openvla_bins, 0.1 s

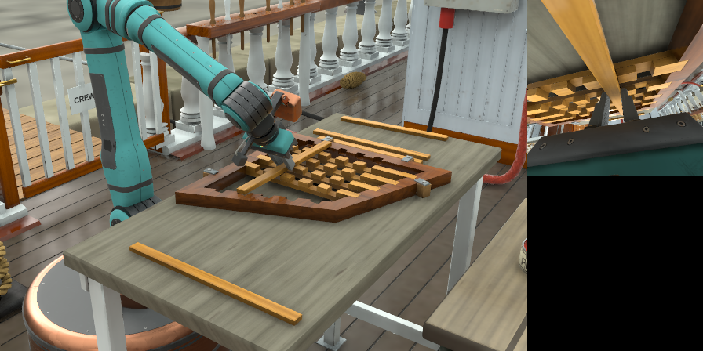R 50 -30 1471, 38 51 77, -80 -24 55, 21. Camera 625, -1 -91 -41

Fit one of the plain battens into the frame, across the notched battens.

128 128 129 128 128 128 24
